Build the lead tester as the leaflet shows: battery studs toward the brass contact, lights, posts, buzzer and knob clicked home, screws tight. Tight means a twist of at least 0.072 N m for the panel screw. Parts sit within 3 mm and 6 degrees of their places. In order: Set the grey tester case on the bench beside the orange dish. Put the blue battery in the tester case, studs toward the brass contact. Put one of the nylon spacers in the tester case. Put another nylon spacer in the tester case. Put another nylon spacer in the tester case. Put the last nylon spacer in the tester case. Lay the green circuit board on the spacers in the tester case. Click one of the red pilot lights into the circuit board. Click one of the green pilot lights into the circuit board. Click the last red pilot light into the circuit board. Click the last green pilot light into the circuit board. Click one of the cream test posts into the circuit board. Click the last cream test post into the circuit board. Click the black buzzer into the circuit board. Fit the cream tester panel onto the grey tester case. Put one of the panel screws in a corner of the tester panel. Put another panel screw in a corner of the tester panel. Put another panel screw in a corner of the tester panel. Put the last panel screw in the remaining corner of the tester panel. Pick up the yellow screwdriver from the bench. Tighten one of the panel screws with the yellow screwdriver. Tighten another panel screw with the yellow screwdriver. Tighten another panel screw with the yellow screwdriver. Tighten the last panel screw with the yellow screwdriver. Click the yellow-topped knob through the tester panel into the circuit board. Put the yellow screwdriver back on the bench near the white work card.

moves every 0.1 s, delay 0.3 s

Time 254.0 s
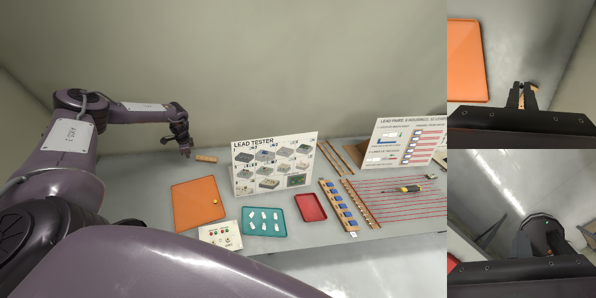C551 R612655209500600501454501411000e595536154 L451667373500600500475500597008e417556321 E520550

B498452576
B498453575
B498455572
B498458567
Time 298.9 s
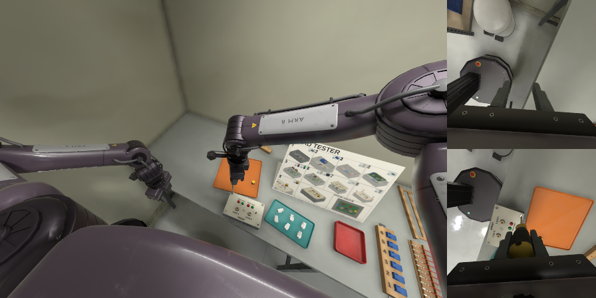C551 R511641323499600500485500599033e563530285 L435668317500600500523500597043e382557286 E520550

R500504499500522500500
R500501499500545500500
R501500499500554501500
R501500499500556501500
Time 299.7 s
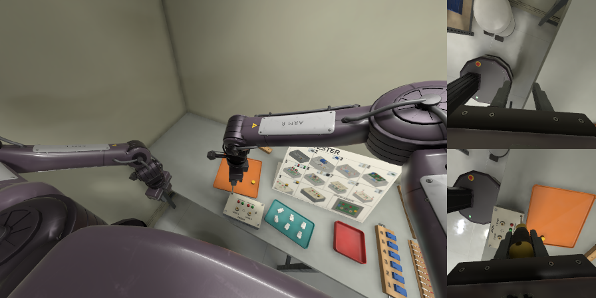C551 R511643324500600500525500597033e567539287 L435668317500600500523500597043e382557286 E520550

R501500499501556501500
R501500499500555501500e501510501
R501500499500555501500e499502500
R500500499500555500500e497497500
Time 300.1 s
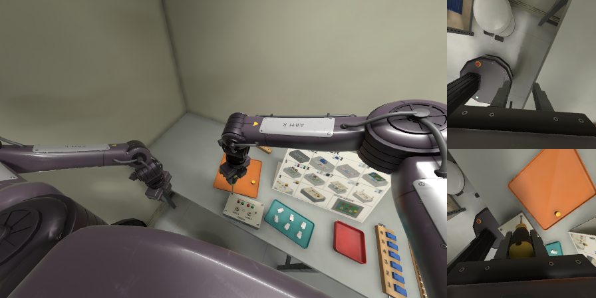C551 R511643323501600500584499554033e568544287 L435668317500600500523500597043e382557286 E520550

R500500499500556500500e495501501
R499500499500556500500e497502501
R500500498501555500500e499499500
R500500498501555500500e500500500
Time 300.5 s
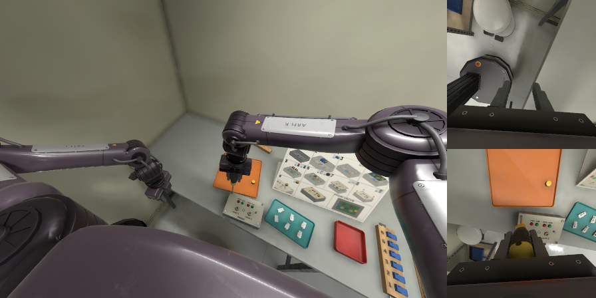C551 R511642324500600499592499462033e569545287 L435667317500600500523500597043e381556286 E520550

R500500499500555500500e501502500
R500500499500555500500e499499500
R500500499500556500500e501501500
R500500499501556500500e501501500
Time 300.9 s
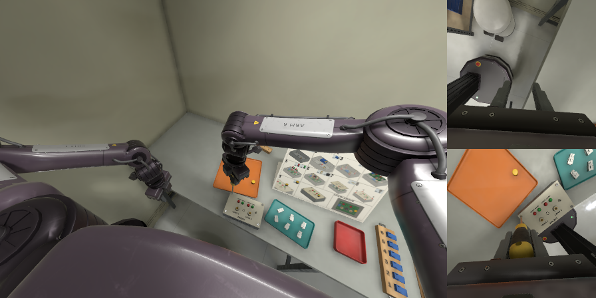C551 R511642323501600500542499409033e569545287 L435668317500600500523500597043e381557286 E520550

R500500499501555500500e502501500
R500500499500551501500e502501500
R501500499500532501500
R500500499
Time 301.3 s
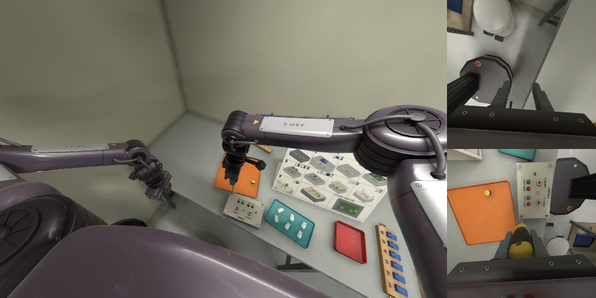C551 R511642323501600499458499409033e568545287 L435667317500600500523500597043e381557286 E520550

R500500499501502500500
hold
hold
R501497499
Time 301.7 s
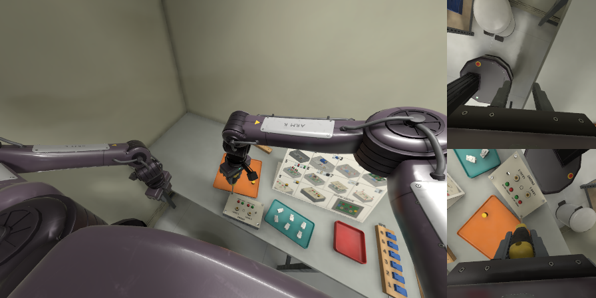C551 R511643323500600498420499440033e569546287 L435668317500600500523500597043e381557286 E520550

R501494499501495501500
R500494499500476501500
R500496498500455500500
R501498499501446500500e490481499
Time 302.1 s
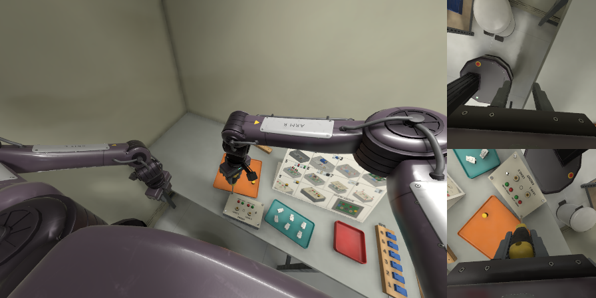C551 R511642323500600499420500440033e569546287 L435668317500600500523500597043e382557286 E520550

R501499498501445500500
R501499498500445500500
R501499498500445500500
R501499499501445500500e488483497
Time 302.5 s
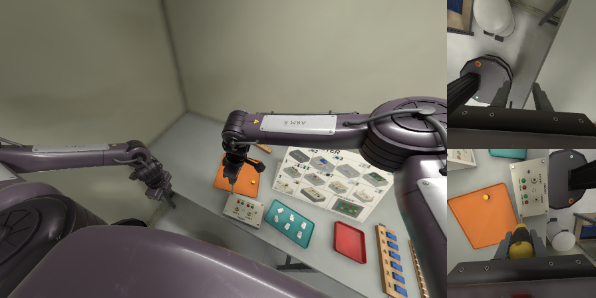C551 R511641323500600499466499406033e567540287 L435668317500600500523500597043e381557286 E520550

R501499499501445500500
R501498499500444500500e494491498
R501498499500444501500e498499500
R500499499500445501500e501503501
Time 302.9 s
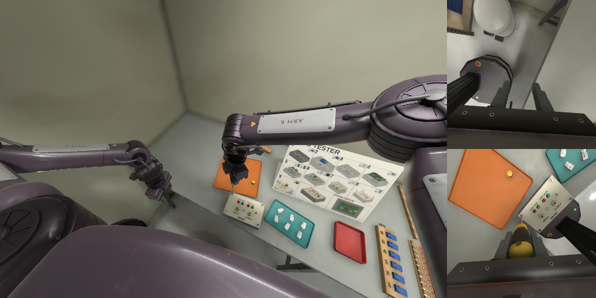C551 R511641323501600500548499412033e563533285 L435668317500600500523500597043e382557286 E520550

R501499499501445500500e499502501
R501499499501445500500e497499500
R500500498500444500500e498500500
R500499498500444500500e500503501
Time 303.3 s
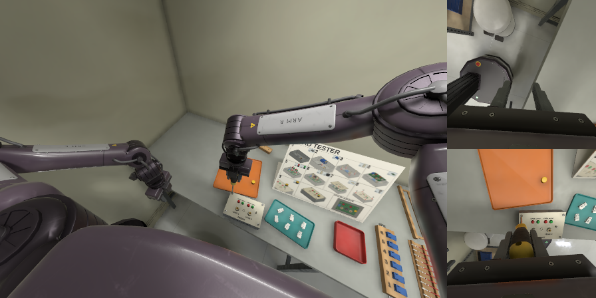C551 R511641324500600500598500479033e562531285 L435668317500600500523500597043e382557286 E520550

R500499498500445501500e500500500
R501499499500445501500e498499500
R501499499501444500500e499500500
R501499498501445500500e499503501
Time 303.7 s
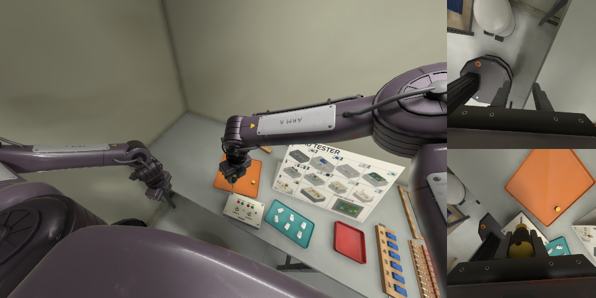C551 R511641324500600501580500561033e562531285 L435668317500600500523500597043e382557286 E520550

R501499498500445500500e498500500
R500499499500444500500e497500500
R500499499500448500500e499503501
R501503498500469500500
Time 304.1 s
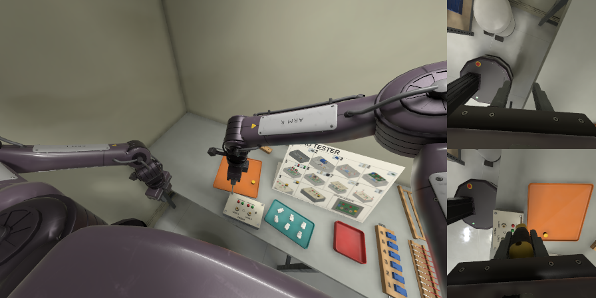C551 R511641323499600501507499600033e562530285 L435668317500600500523500597043e382557286 E520550

R501505498500494500500
R500504498500522500500
R500501499500544500500
R501500499500553501500
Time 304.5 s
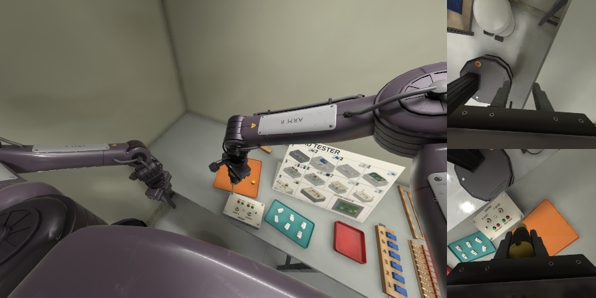C551 R511642324499600500441500581033e562530285 L435668317500600500523500597043e382557286 E520550

R501500499500556501500
R500500499500556500500
R500500499500555500500
R501500499501555500500e506513501
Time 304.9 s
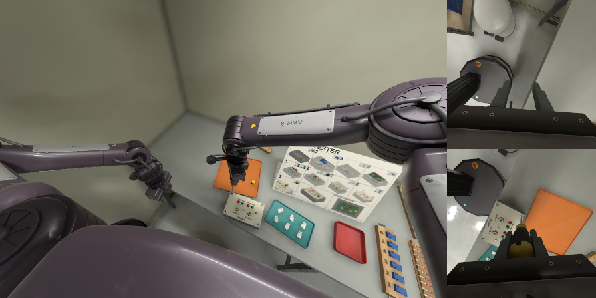C551 R511643324500600500492500600033e565536286 L435668317500600500523500597043e382557286 E520550

R501500499501556501500
R501500499500556501500
R500500499500555500500e499506501
R500500499500555500500e494497501
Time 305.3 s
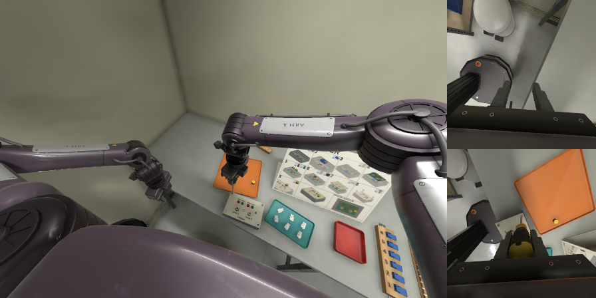C551 R511643323500600500570500571033e568543287 L435668317500600500523500597043e382557286 E520550

R500500499500555500500e497497500
R500500498501555500500e499499500
R500500498501556500500e499501500
R500500499500556500500e497503501
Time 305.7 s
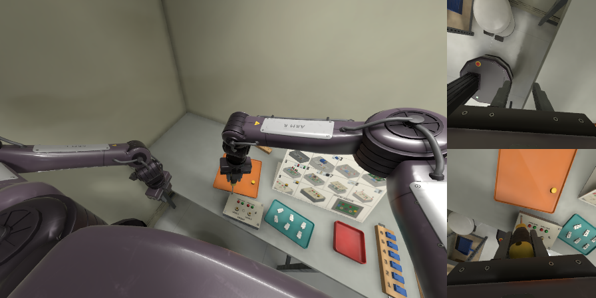C551 R511643324500600500600500493033e569546287 L435668317500600500523500597043e381557286 E520550

R500500499500555500500e496501501
R500500499500555500500e497501501
R500500499500555500500e501502500
R500500499501556500500e500501500
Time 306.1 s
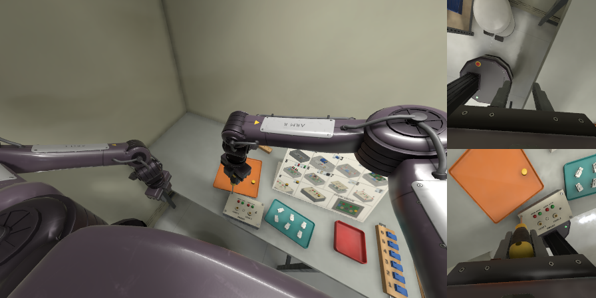C551 R511642324501600499560499420033e569546287 L435667317500600500523500597043e381557286 E520550

R500500499501556500500e501501500
R501500499500555501500e501501500
R501500499500551501500e501502500
R500500499501532500500
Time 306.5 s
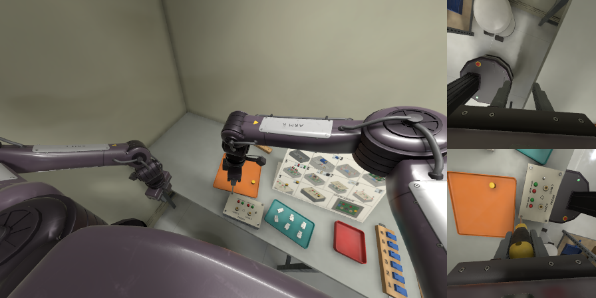C551 R511643323501600499479499402033e568546287 L435668317500600500523500597043e381557286 E520550

R500500499501511500500
hold
hold
R500497499
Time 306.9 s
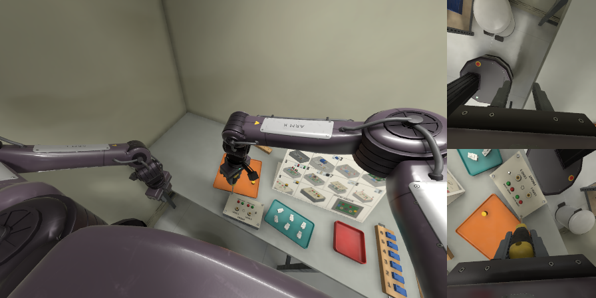C551 R511643323500600499421499439033e569547287 L435668317500600500523500597043e382557286 E520550

R500494499501496501500
R501493499500476501500e497487499
R501496498500454500500
R500498498501446500500
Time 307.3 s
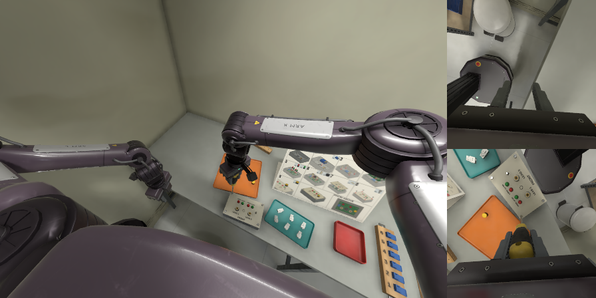C551 R511643323500600499420499439033e569547287 L435668317500600500523500597043e382557286 E520550

R501499498501445500500
R501499499500445500500e488482498
R501499499500445500500
R501499499501445500500
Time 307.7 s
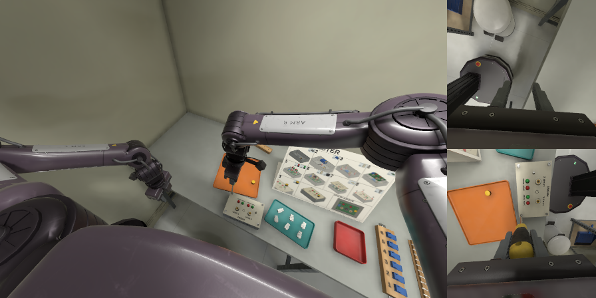C551 R511641323500600500476500403033e568541287 L435668317500600500523500597043e382557286 E520550

R501499498501444501500
R501499498500444500500e493493499
R501499499500445500500e496498500
R500499499500445501500e498502501
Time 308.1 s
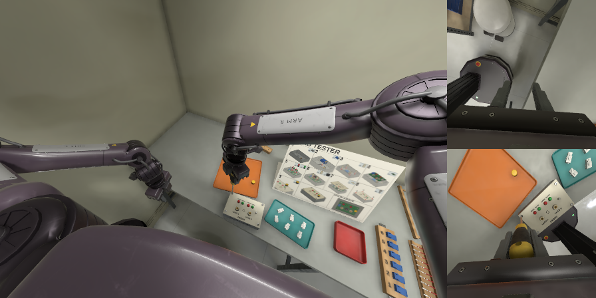C551 R511641323501600500557500418033e563533285 L435668317500600500523500597043e382557286 E520550

R500499499501445501500e501503501
R501499499501445500500e499500500
R501499498501445500500e497500500
R500499498500444500500e499500500
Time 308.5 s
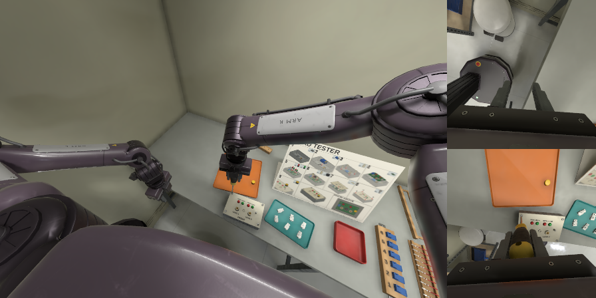C551 R511641324500600500599500490033e562531285 L435668317500600500523500597043e382557286 E520550

R500499499500444500500e500503501
R501499499500445500500e498502501
R501499499500445501500e498499500
R501499498500444501500e499500500
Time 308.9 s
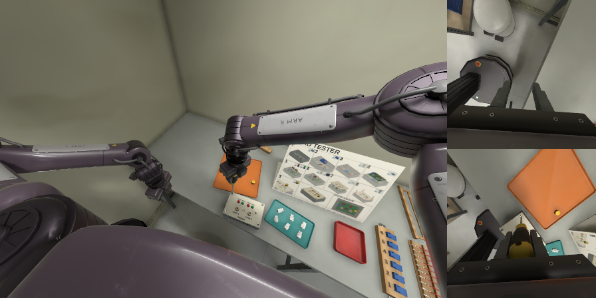C551 R511641324500600501573500569033e562530285 L435668317500600500523500597043e382557286 E520550

R501499498501444500500e499502501
R500499498501445500500e497499500
R500500498500449500500e496502501
R501503498500468500500
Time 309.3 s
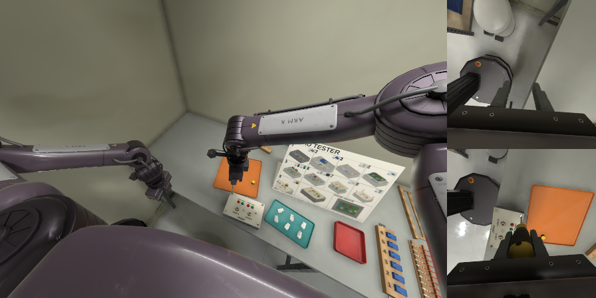C551 R511641324499600500496500600033e562530285 L435668317500600500523500597043e382557286 E520550

R501505499500493500500
R501503499500522500500
R500501499500545500500
R501500499500554500500
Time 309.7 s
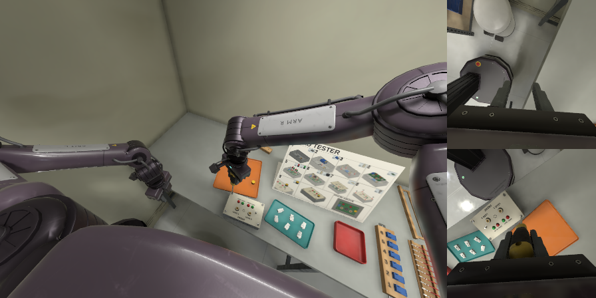C551 R511642323499600500441500580033e562530285 L435668317500600500523500597043e382557286 E520550

R501500499500556501500
R501500499500556501500
R500500499500555500500
R500500499500555500500e502514502
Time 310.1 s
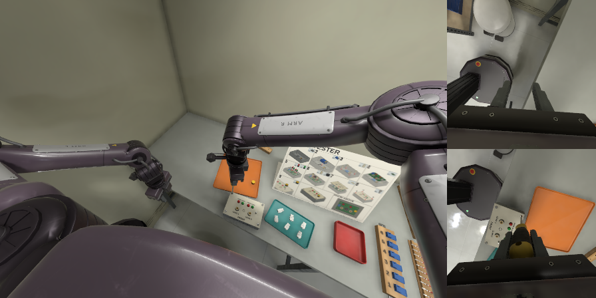C551 R511643324500600500503500600033e565536286 L435668317500600500523500597043e382557286 E520550

R500500499500555500500
R500500499500556500500
R501500498501556500500e502506500
R501500498501555501500e497497500
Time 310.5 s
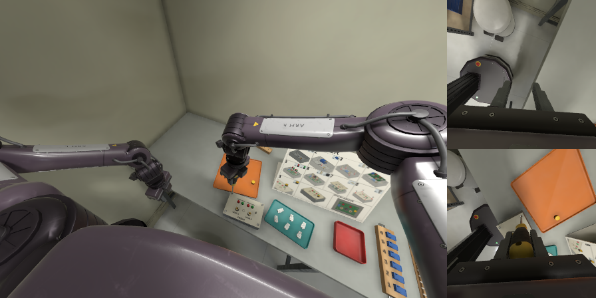C551 R511643324500600500578500563033e568544287 L435668317500600500523500597043e382557286 E520550

R500500499500555500500e497501501
R500500499500555500500e496502501
R500500499500555500500e498497500
R500500499501556500500e500501500
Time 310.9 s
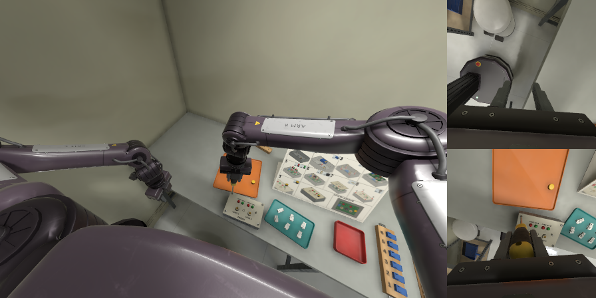C551 R511643324500600500598500482033e569546287 L435668317500600500523500597043e381557286 E520550

R500500498501556500500e500501500
R500500499500555500500e500499500
R500500499500555501500e500501500
R500500499500556500500e500500500
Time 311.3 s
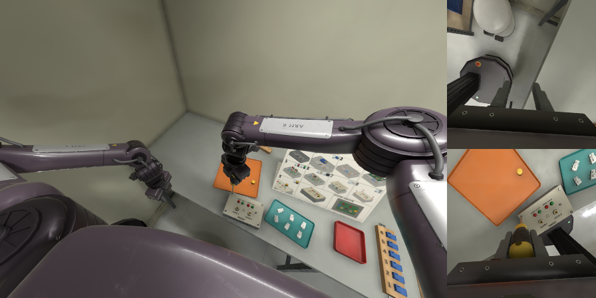C551 R511643323501600499551499414033e569546287 L435668317500600500523500597043e382557286 E520550

R500500499500555500500e501503500
R500500499501555500500e501502500
R500500499501552500500
R500500499500532501500
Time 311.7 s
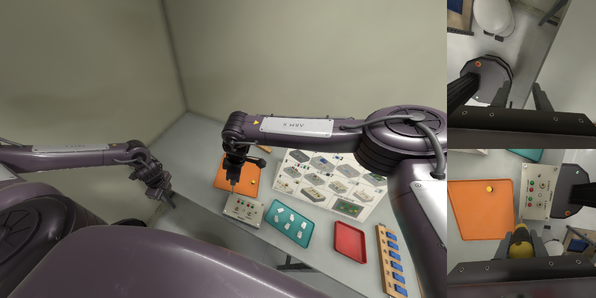C551 R511642324501600499468499405033e568545287 L435667317500600500523500597043e381557286 E520550

R501500499500511501500
hold
hold
R500497499e498492500
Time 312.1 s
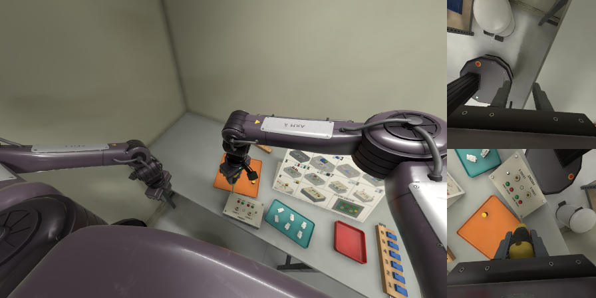C551 R511642324500600498420499440033e569548287 L435667317500600500523500597043e381557286 E520550

R500494499501496500500e496489500
R500494499501476500500e494488500
R501497498500454500500e494484499
R501498498500446500500
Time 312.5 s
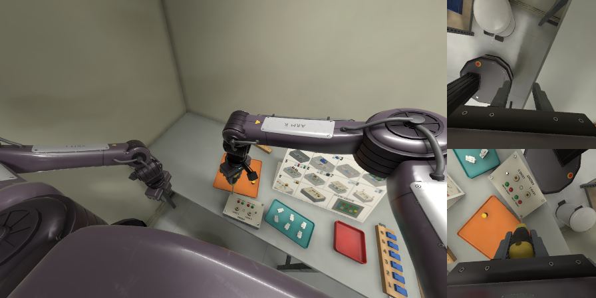C551 R511642324500600499420499440033e569547287 L435668317500600500523500597043e381557286 E520550

R501498498501445500500
R501499499501445501500e490482498
R501499499500445501500
R501499499500445500500
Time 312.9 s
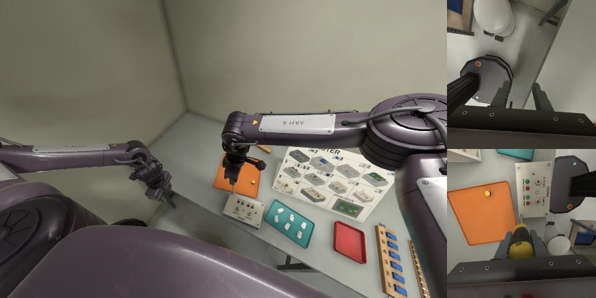C551 R511641323501600499476499403033e567541287 L435668317500600500523500597043e382557286 E520550

R501499498501445500500
R501499498501444500500e495495499
R501498499501444500500e499501500
R500499499500445500500e497500500
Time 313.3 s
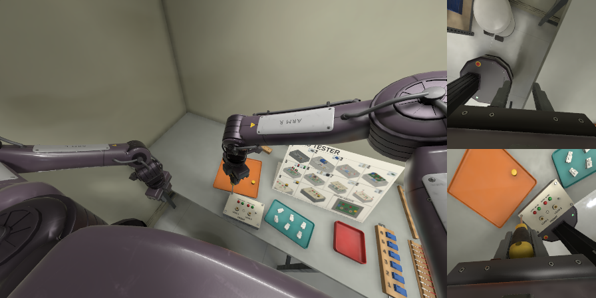C551 R511642323500600500566499425033e562531285 L435668317500600500523500597043e382557286 E520550

R501499499500445500500e498500500
R501499499500445501500e500502501
R500499498500445501500e500502501
R500499498501445500500e498499500
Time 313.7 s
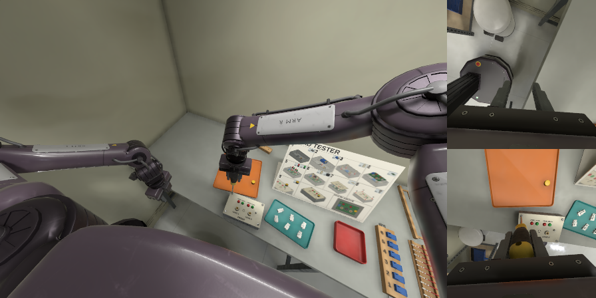C551 R511641324501600500599499490033e562531285 L435668317500600500523500597043e382557286 E520550

R501499498501444500500e498500500
R501499499500444500500e499503501
R500499499500445501500e499502501
R500499499500445501500e498502501
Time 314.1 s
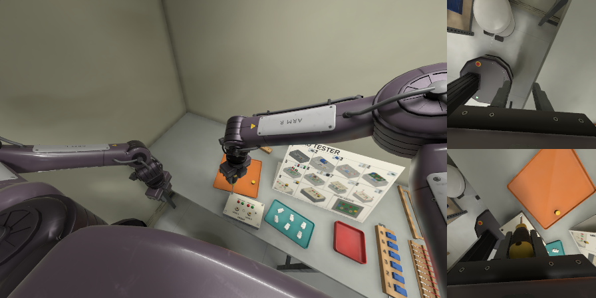C551 R511641323500600501573499568033e562530285 L435668317500600500523500597043e382557286 E520550

R501499498500445500500e498500500
R501499498501444500500e498500500
R500499498501448500500
R501502498500469500500e495501501
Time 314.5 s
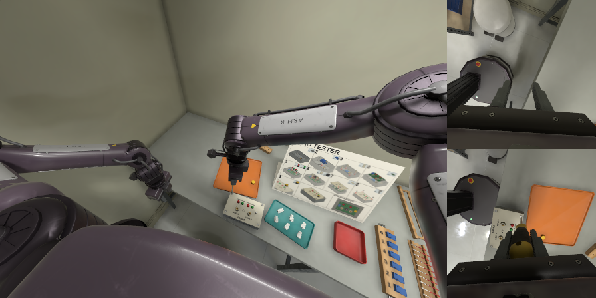C551 R511641324499600500496500600033e562531285 L435668317500600500523500597043e382557286 E520550

R501505499500493500500e502512504
R500505499500522500500e508519505
R501502499500545500500
R501500499500554501500
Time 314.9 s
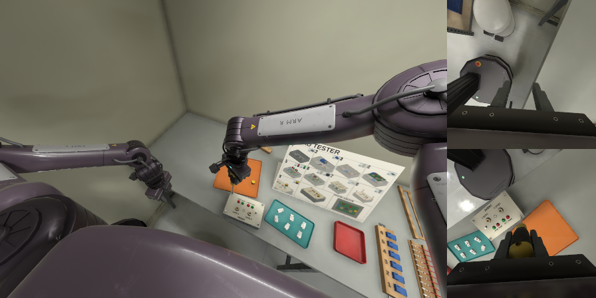C551 R511642324499600500441500581033e562530285 L435668317500600500523500597043e382557286 E520550

R501500499500556501500
R500500499500556501500
R500500499500555500500e503516502
R500500499500556500500
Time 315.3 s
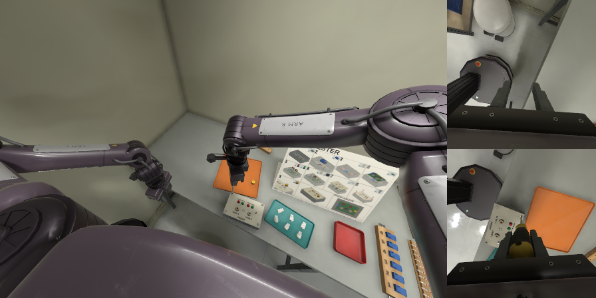C551 R511643323500600500503500600033e566538286 L435668317500600500523500597043e382557286 E520550

R501500499500556501500e503515501
R501500499500555501500e503506500
R500500498501555500500e500503500
R500500498501555500500e496503501
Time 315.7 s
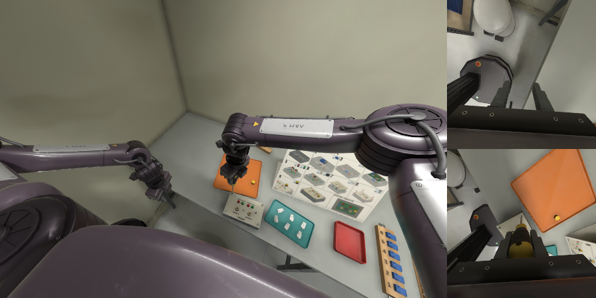C551 R511643324501600500578500563033e569545287 L435668317500600500523500597043e382557286 E520550

R500500499500555500500e496500501
R500500499500556500500e496502501
R500500499500556500500e499500500
R500500499500555501500e498498500
